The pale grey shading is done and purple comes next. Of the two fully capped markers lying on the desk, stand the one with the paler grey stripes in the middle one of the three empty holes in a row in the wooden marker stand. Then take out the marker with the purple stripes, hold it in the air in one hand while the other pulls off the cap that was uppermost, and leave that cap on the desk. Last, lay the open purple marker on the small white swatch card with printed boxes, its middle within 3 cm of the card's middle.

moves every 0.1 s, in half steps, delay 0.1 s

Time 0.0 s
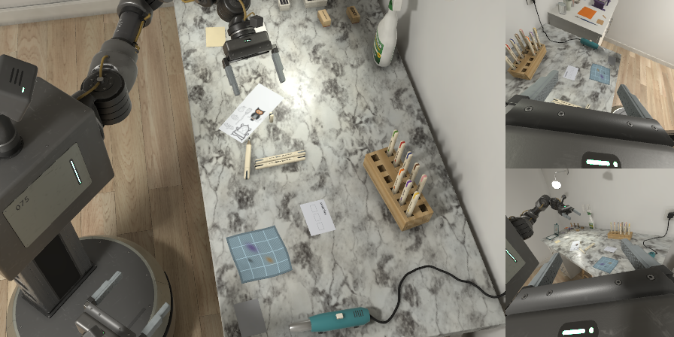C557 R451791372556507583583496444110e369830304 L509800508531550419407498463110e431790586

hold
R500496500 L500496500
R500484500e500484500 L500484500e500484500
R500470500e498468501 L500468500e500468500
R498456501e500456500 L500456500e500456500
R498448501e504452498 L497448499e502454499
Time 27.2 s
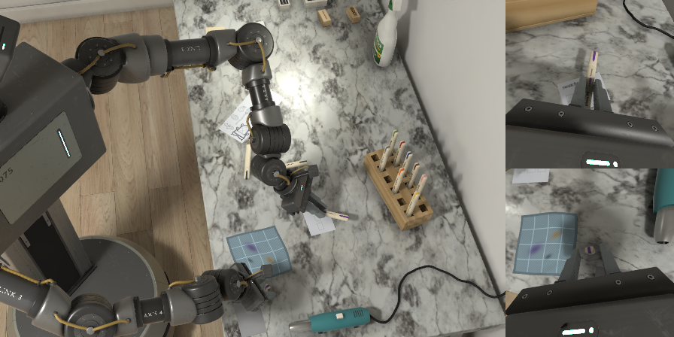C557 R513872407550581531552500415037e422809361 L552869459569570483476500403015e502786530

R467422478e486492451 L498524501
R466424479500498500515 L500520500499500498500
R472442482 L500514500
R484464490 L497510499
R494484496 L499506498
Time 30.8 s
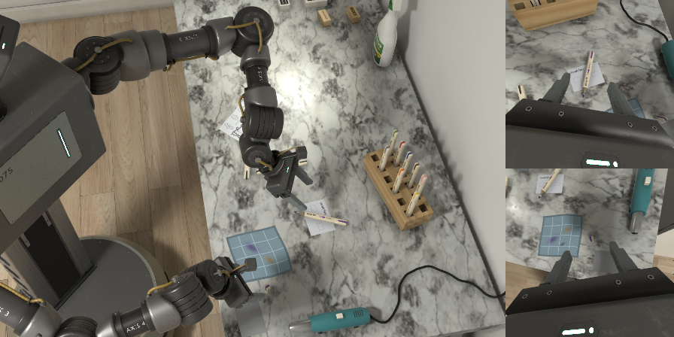C557 R505852401550581531553500415070e418805348 L540853462562577485476500403070e502777533

hold
hold
hold
hold
hold
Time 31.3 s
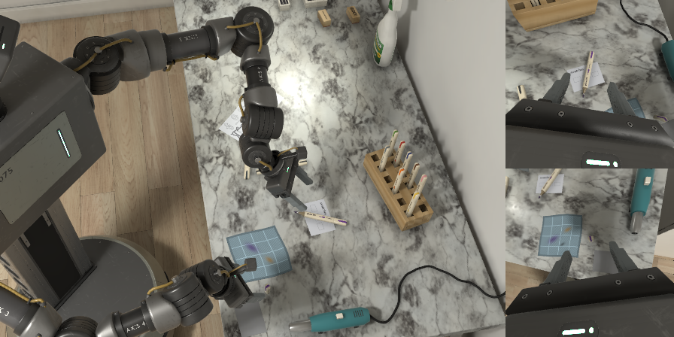C557 R505852401550581531553500415070e418805348 L540853462562577485476500403070e502777533

done
